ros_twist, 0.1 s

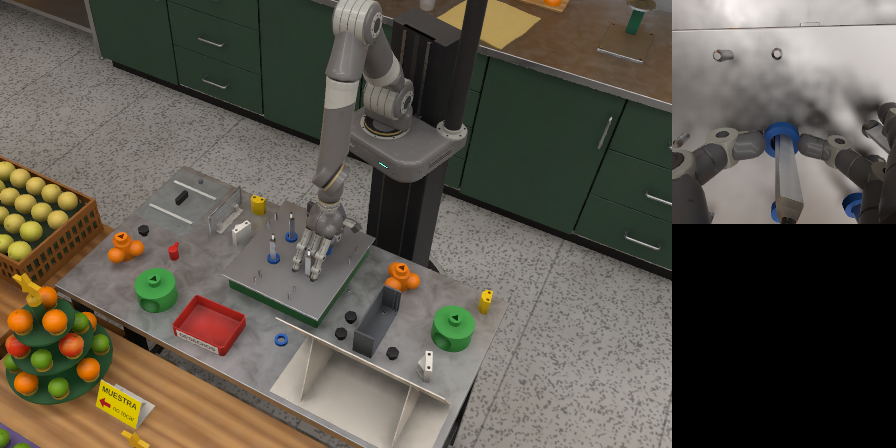R 411 104 83, 5 1 -100, 98 19 5, 29, tips 0 -29 158, 30 100 174, 0 23 160, -30 101 173. Base. Camera 1387 1015 1572, -52 -46 -72, -70 72 4

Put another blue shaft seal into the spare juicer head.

twist: {linear: {x: 0.000, y: -0.001, z: -0.008}, angular: {x: 0.00, y: 0.00, z: 0.00}}
gripper: {position: 0.014}
thumb: {thumb_x: 0.000, thumb_y: 0.000, thumb_z: 0.000}
index: {index_x: 0.000, index_y: 0.000, index_z: 0.000}
middle: {middle_x: 0.000, middle_y: 0.000, middle_z: 0.000}
ring: {ring_x: 0.000, ring_y: 0.000, ring_z: 0.000}
cmd_vel: {linear: {x: 0.000, y: 0.000}, angular: {z: 0.00}}
